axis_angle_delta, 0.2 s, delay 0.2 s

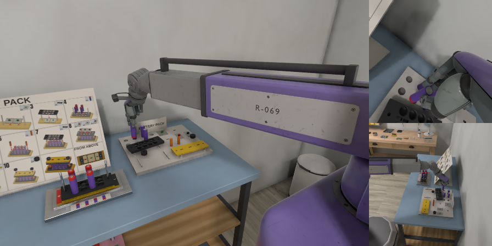R 799 188 936, 0 0 -100, 100 -3 0, 11, tips 15 34 122, 23 60 122, 7 60 123, -8 29 70, -16 30 61. Base. Camera -9 408 1317, 79 -45 -42, -50 -87 0

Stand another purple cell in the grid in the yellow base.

position: -6.2 7.6 3.3; rotation: -0.72 0.65 0.25 0.1; gripper: 0.0; thumb: 0.1 1.4 -0.5; index: -0.1 -0.6 -0.1; middle: -0.1 -0.8 -0.3; ring: 0.0 -0.1 -0.5; little: 0.0 0.1 -0.3
base: 0.0 0.0 0.0
